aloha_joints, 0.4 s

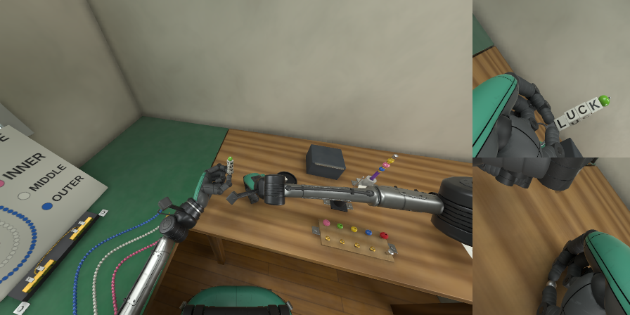R joints 71 42 -96 115 25 -63 75, 454 -50 757, 0 1 -100, 97 26 0, 1, tips 18 34 106, 19 56 108, 6 44 71, -10 40 63, -21 39 57. L joints -11 8 -14 111 112 -23 -10, 452 12 892, 26 -95 19, -97 -26 1, 0, tips 18 -37 106, 19 -55 108, 7 -44 67, -10 -42 60, -22 -41 54. Torso joints 229. Base. Head 0 38. Camera 147 0 1281, 69 0 -72, 0 -100 0
[-0.184, 0.140, -0.242, 1.946, 1.959, -0.396, -0.182, 0.00, 0.018, -0.037, 0.106, 0.019, -0.055, 0.108, 0.007, -0.044, 0.067, -0.010, -0.042, 0.060, -0.022, -0.041, 0.054, 1.247, 0.738, -1.679, 2.007, 0.430, -1.098, 1.308, 0.01, 0.018, 0.034, 0.106, 0.019, 0.056, 0.108, 0.006, 0.044, 0.071, -0.010, 0.040, 0.063, -0.021, 0.039, 0.057, 0.229, 0.000, 0.000, 0.000, 0.001, 0.663]

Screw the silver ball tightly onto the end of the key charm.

[-0.184, 0.140, -0.242, 1.946, 1.959, -0.396, -0.182, 0.00, 0.018, -0.040, 0.104, 0.019, -0.053, 0.107, 0.007, -0.044, 0.066, -0.010, -0.042, 0.060, -0.022, -0.041, 0.054, 1.286, 0.761, -1.647, 2.063, 0.492, -1.134, 1.271, 0.00, 0.017, 0.036, 0.106, 0.019, 0.053, 0.107, 0.006, 0.044, 0.068, -0.010, 0.041, 0.060, -0.021, 0.040, 0.055, 0.229, 0.000, 0.000, 0.000, 0.002, 0.663]
